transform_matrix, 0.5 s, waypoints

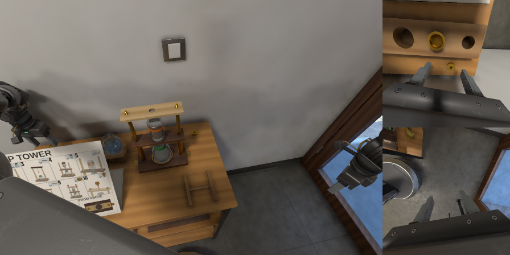R 562 -358 123, 0 0 -100, 84 -54 0, 62. L 335 806 78, 0 -1 -100, -36 93 -1, 72. Base. Head 21 49. Camera 123 29 746, 61 23 -76, 36 -93 0
right matrix: 0.542 0.840 0.003 0.562 0.840 -0.542 -0.004 -0.358 -0.001 0.004 -1.000 0.123; gripper: 0.062
left matrix: -0.933 -0.359 -0.002 0.335 -0.359 0.933 -0.008 0.806 0.005 -0.007 -1.000 0.078; gripper: 0.072
base: 0.000 0.000 0.000
head: 0.368 0.862

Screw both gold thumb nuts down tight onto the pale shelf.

right matrix: 0.543 0.840 0.003 0.562 0.840 -0.543 -0.002 -0.358 -0.001 0.003 -1.000 0.123
left matrix: -0.925 -0.380 -0.003 0.344 -0.380 0.925 0.000 0.828 0.003 0.001 -1.000 0.071
